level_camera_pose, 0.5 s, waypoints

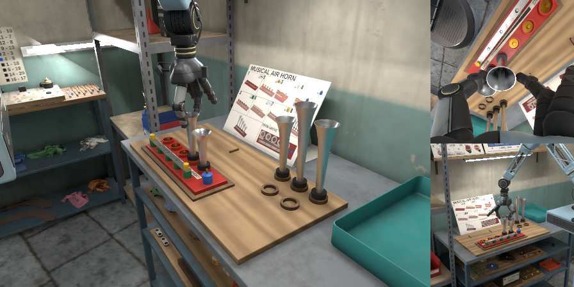R -90 322 909, 0 100 0, 36 0 93, 58, tips 0 -42 176, 30 125 157, 0 39 178, -30 125 157. Base. Camera 523, -2 42 91, 100 4 0
R478581477500600500536500593058t500500500i500500500m500500500r500500500 B500500500

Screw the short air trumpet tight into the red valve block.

R477581477500600499437500578058
